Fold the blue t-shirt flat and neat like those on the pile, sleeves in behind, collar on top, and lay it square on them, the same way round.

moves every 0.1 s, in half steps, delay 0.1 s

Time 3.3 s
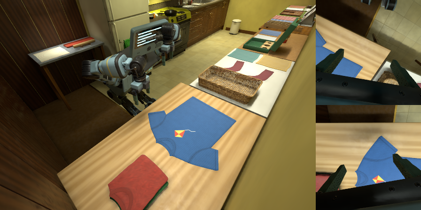C542 R476637418500600500549499587110e404599440 L518623506500600500550500587110e536605570

hold
R500496500 L500496500
R499486502e499492497 L497488501e494484504
R497476501e495482496 L497476501e493470506
R497466501e496470498 L497464501e491462505
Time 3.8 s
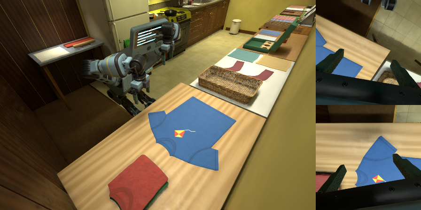C542 R476634419500600501549499587110e404599439 L518621506500600500550500587110e535603571

R500458500e498462499 L499458502e490460502
R500450500498500499500e499458502 L500452500e487456501
R500450500e500456504 L500450500498500499500e485454500
R500456500e501460503 L500456500e488460502
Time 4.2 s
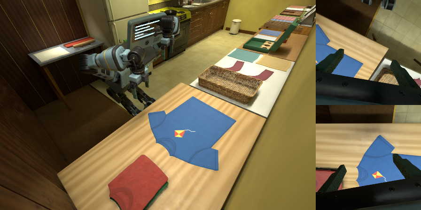C542 R476624419501600500549500587110e404591439 L517610506500600500550500587110e532594571

R500462500e502462501 L500462500e491462501
R500464500e499462502 L501464498e491462501
R500462500e501462503 L500462500e490460502
R500462500e502464501 L500462500e490462502
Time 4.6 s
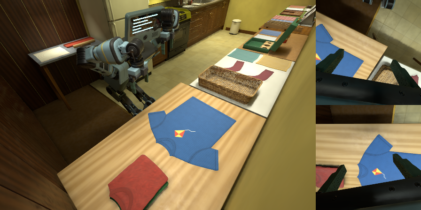C542 R476615419501600500549500587110e404582440 L517601506501600500550500587110e530585572

R500464500e502464501 L500464500e493464501
R501462498e501462503 L502462501e491462501
R503462499e501462503 L502462501e491462501
R502462501e502464501 L500462500501500498500e491462501
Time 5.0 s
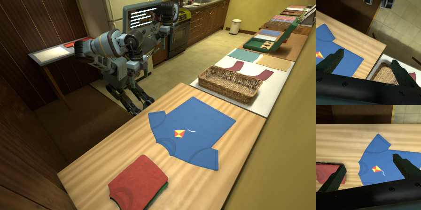C542 R476607419501600500549500587110e405574441 L517593506501600500550500587110e528576572

R500462500e500462500 L501462498e491460501
R500460500e499460502 L501458498e491458501
R500458500e501460503 L500458500e490458502
R500458500e503460503 L500458500e490458502
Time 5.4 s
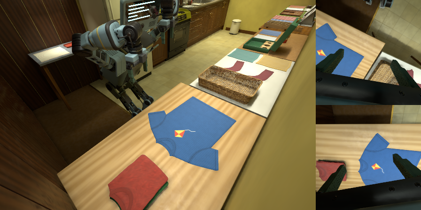C542 R476598419501600500549500587110e405565441 L518584506501600500550499587110e526567572

R500458500e501460503 L500460500e493460501
R500462500e502462501 L500462500e493460501
R501468498e502464501 L503468499e495462502
R503476499502500501500e501466498 L503476499499500502500e500468504
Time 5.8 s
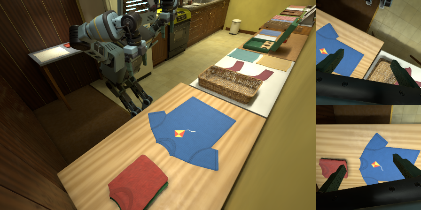C542 R476589419501600500549500587110e405556441 L518575506501600500550499587110e524558572

R503488499e502480496 L503488499e503480503
Re502496496
R500502500 L500500500502500501500
hold
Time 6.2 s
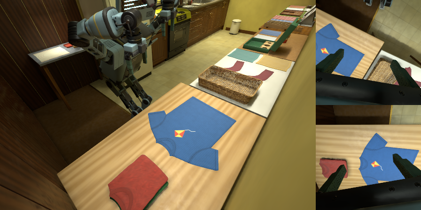C542 R477587418500600501549499587110e406552441 L518573506500600500550500587110e525554573

hold
L500498500
B502499498
B509495491
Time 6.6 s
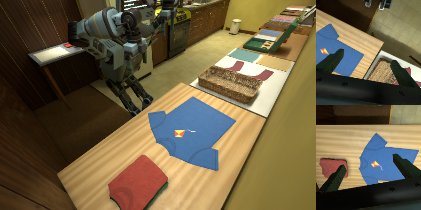C542 R476587419500600501549499587110e405552441 L518573505500600501550500587110e524554573

B519489481
B530482470
B540476461
B547471453
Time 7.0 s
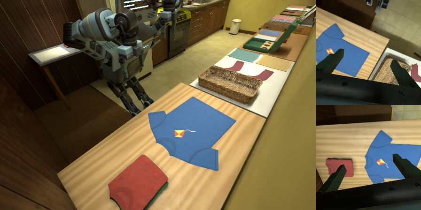C542 R471586406501600500555499584110e403552435 L519573490500600500556500583110e529554560

B551468448
B552467447
B551468448
B548470451
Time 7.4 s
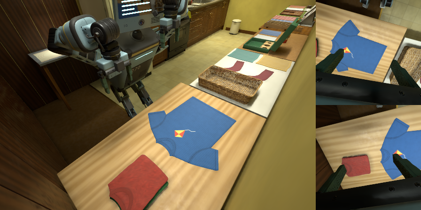C542 R458587377501600501567499574110e395552417 L518573452500600501568499573110e538554521

B543474456
B534479464
B525485474
B514492486
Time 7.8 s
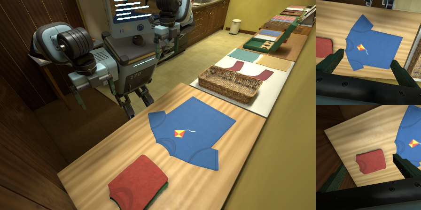C542 R443587355501600501576499565110e385552403 L513573422500600501577499564110e542554487

hold
hold
hold
hold
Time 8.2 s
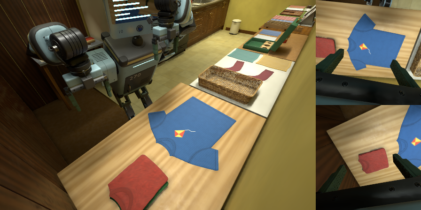C542 R442586355501600500577499564110e383552401 L512573421500600500578500563110e542554480

hold
hold
hold
hold
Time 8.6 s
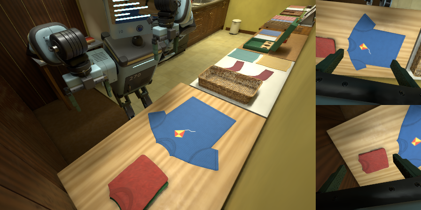C542 R442587354501600501577499564110e383552401 L512573420500600501578499563110e542554481

hold
hold
L506506502500502500500
L508514506500506500500
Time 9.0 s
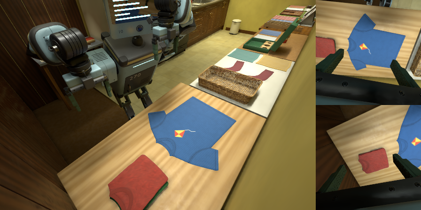C542 R442587354501600501577499564110e383552401 L512573420500600501578499563110e542554481

L512518507500508500500
L514520508500510500496
L515522511500510500500
L517526512500512500494
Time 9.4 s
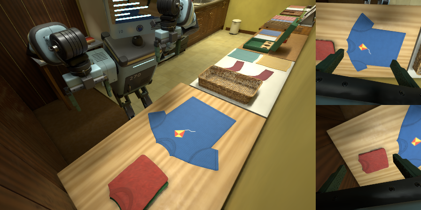C542 R442587354501600501577499564110e383552401 L515577422500600500582499558106e547556482

L521532513500514500500
L526536515500516500497
L529542519500518500500
L533548520502522501496
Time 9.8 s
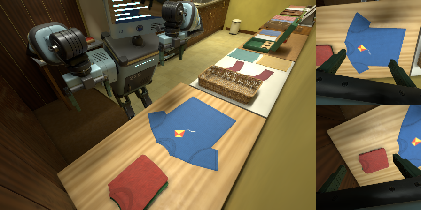C542 R442587354501600501577499564110e383552401 L520585425501600500588499548100e555560484

L536556522502524501500e550530526
L539560525500526500495e550526535
L544566530500530500500e553532538
L546570530500532500494e554542536
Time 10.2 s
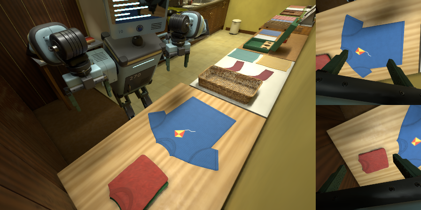C542 R442587354501600501577499564110e383552401 L528597430501600500595499530091e566566490

L549576532500532500500e554552536
L552580531500534500495e553558540
L555582534502536501500e548556545
L554582536500536500494
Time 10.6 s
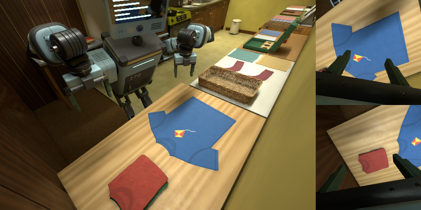C542 R442587354501600501577499564110e383552401 L539615437500600500600500505080e578577498

L554584536500538500500
L555584534500538500495
L555582534500536500500
L553578534500534500495e523546553
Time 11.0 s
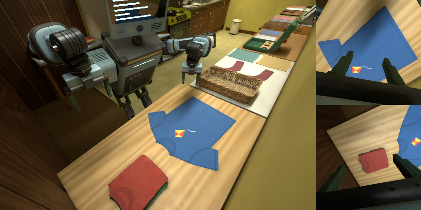C542 R442587354501600501577499564110e383552401 L551633445500600500597500476069e587591510

L551576533500534500500e518538554
L548572529500532500496
L545568528500530500500
L541564526500528500496
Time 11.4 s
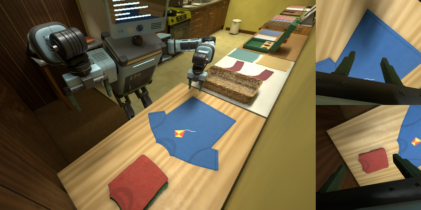C542 R442587354501600500577499564110e383552401 L562650452500600500588500453060e592600521

L535556524500524500500
L534550521500522500500
L531544520500520500500
L525540517500518500496
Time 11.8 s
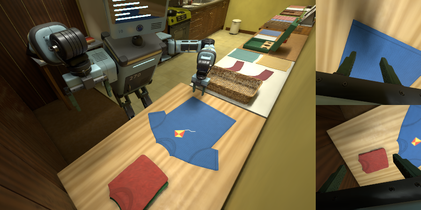C542 R442587354501600501577499564110e383552401 L570662457500600500578501437056e593607530

L521534513498514499500
L519528510499512497500
L516524509501510498500
L514520508500508500500
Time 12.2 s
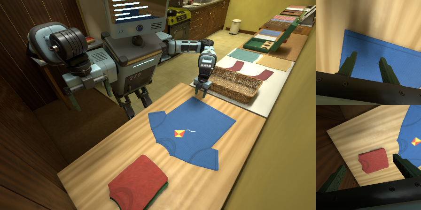C542 R442587354501600500577499564110e383552401 L575669460500600500570500429052e593610534

L512518507500508500500
L510516507500506500497
L507508505500504500500
hold
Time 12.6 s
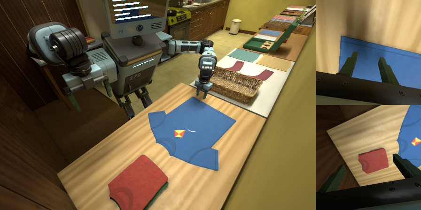C542 R442587354501600500577499564110e383552401 L577673462500600500566500425049e593612536

L500500500
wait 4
R498500499
R494500499499500497500
R487498499501500494500
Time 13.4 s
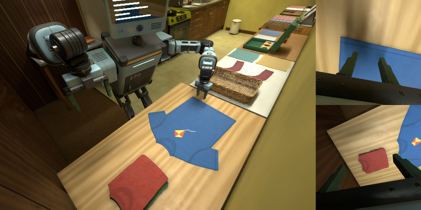C542 R441587354501600500577499564110e383552401 L578673462500600500566500425049e593612537

R481498498501500494500
R479498498499500491500e475508509
R477500497498498488500e469510511 Le501492498
R475500498499498487500e464516508
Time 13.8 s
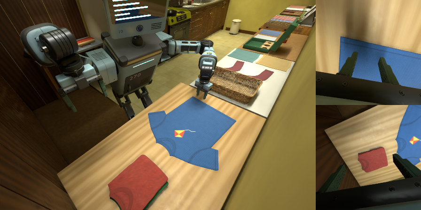C542 R437586354507600500577494564110e379554402 L578673462500600500566500425049e593612537

R470500498500498485500e457522508
R470504498499496482500e455526509
R472506499499494482500e454530511
R471508501500494480500e453538508
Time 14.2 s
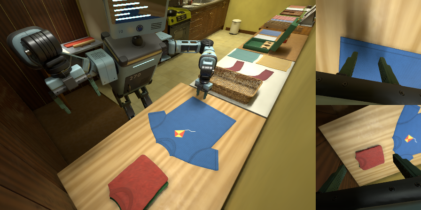C542 R431587353520598500574485566110e369559404 L578673462500600500566500425049e593611536

R475510502499494478500e451544507
R480514502498492475500e451550507
R487516505498488473500e454556506
R495516507499486471500e461562501
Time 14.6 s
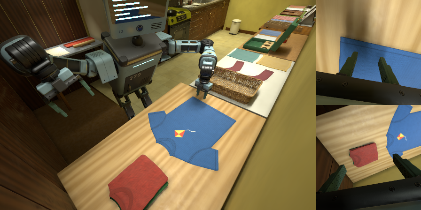C542 R426589354537593500566474570110e359568406 L578673462500600500566500425049e593611536

R503516508497486471500e466566498
R511518509495482470500e472570495
R521518511494480469500e479574489
R531518513495478470500e491576481
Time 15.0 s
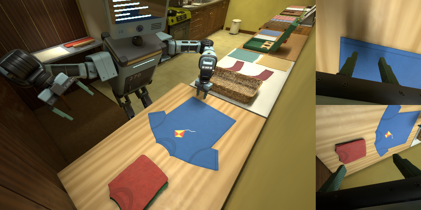C542 R427593356557582503549462579110e351583405 L578673462500600500566500425049e593611536

R539520515495476472500e501574477
R548526516496476474500e510576472
R558534518496474479500e520576469
R567550516496474485500e534572462 Le500494500
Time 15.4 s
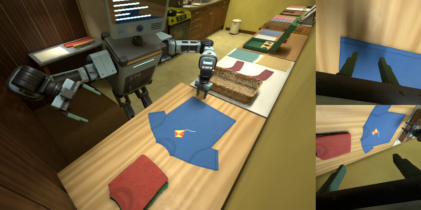C542 R436598359572568512525458587110e351600400 L578673462500600500566500425049e593611536

R573562514497474492500e541564461
R573568518496474500500e550550458
R572572520495474507500e551544463
R570574524496476509500e554534464
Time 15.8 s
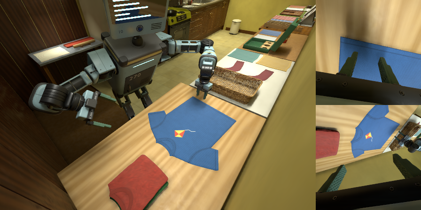C542 R452612363571566525505460592110e360614391 L578673462500600500566500425049e593611536

R569574527495474513500e558528466
R567570531492474514500e560518467
R566564535487474514500e561514469
R564560538485472515500e565508471
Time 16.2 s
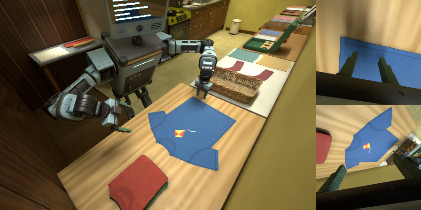C542 R468628369558574534491465593110e373620384 L578673462500600500566500425049e593611536

R562554539485472515500e564498473
R555550539485472515500e565496475
R549546538482472516500e563494479
R544542539480472516500e560486482
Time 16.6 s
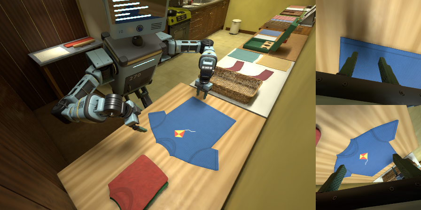C542 R481640377540584536473474593110e387621377 L578673462500600500566500425049e593611536

R539540536478474515500e556482485
R533536529478474515500e553484488
R528532525479476513500e554482490
R523528523479478513500e549476493
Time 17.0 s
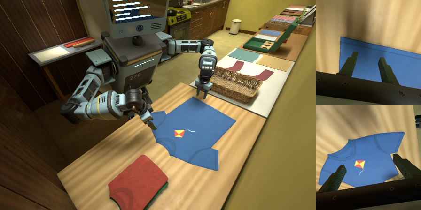C542 R489649385523593528457484589110e400617374 L578673462500600500566500425049e593611536

R518524519479478513500e544474495
R514522513480480511500e538476497
R511520509482484512500e536478498
R509518508485486511500e533480499
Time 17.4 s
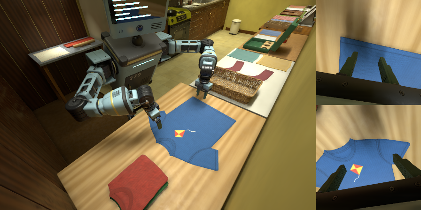C542 R493654388511598515445493583110e410612373 L578673462500600500566500425049e593611536

R508514506485486509500e530480500
R505510504486488507500e523482501
R504508502489490506500e519486502
R502506501491492505500e519488502
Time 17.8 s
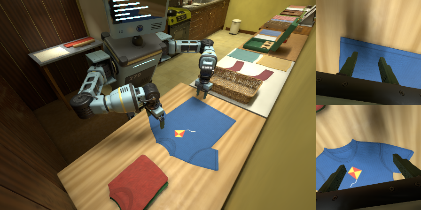C542 R495657389503600505437498578110e417608373 L578673462500600500566500425049e593611536

R502506501491494505500
R503502499495496502500
R500500500497498501500
hold
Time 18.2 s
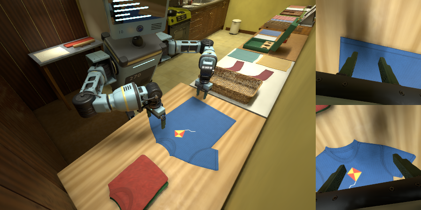C542 R495658389500600500434500575110e420606373 L578673462500600500566500425049e593611536

hold
hold
R500512500500500500495 L500506500
R500524500500500500489 L500510500
R500532500 L500512500
